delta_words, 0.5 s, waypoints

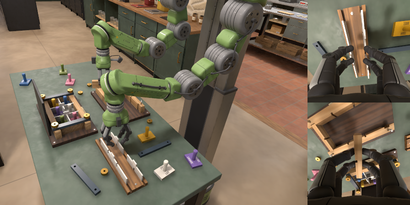R -203 538 964, -1 100 0, 21 1 -98, 10, tips 19 -13 145, 18 12 145, -18 13 145, -18 -13 145. L -95 600 628, 1 100 1, 92 -1 40, 23, tips 18 20 147, 18 -20 147, -18 -20 147, -18 20 147. Base. Camera 697, 5 55 83, 100 -9 0

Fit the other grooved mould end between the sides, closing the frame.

R right 130 down 31 near 52 ccw 20 close 10t500522488i500468480m500467480r500533480 L left 8 down 12 near 42 ccw 10 tipleft 1 open 1t500501500i500500500m500500500r500500500 B500500500
